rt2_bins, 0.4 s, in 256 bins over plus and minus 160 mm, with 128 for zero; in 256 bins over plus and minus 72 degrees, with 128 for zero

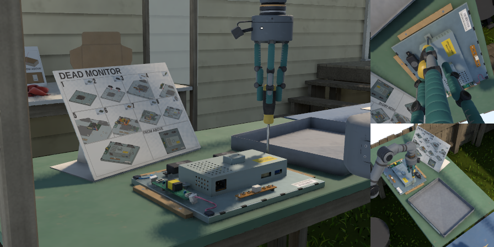R 538 -77 202, 1 0 -100, -97 -25 -1, 37. Base. Camera -252 756 362, 79 -57 -20, -59 -81 0

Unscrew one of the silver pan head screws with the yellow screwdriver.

0 127 126 128 128 129 219 199 128 128 128
